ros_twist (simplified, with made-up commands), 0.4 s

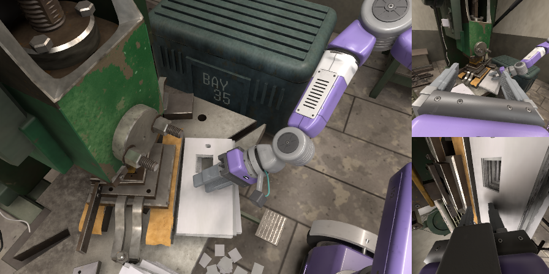R 532 38 69, 68 46 -57, -47 -32 -82, 36. L 317 327 334, 80 -59 -7, -60 -79 -14, 94. Camera 389 286 702, 26 -48 -84, -89 -46 -1

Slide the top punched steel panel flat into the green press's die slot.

right_twist: {linear: {x: 0.000, y: 0.000, z: -0.005}, angular: {x: 0.00, y: 0.00, z: 0.00}}
right_gripper: {position: 0.036}
left_twist: {linear: {x: 0.000, y: 0.000, z: 0.000}, angular: {x: 0.00, y: 0.00, z: 0.00}}
left_gripper: {position: 0.094}
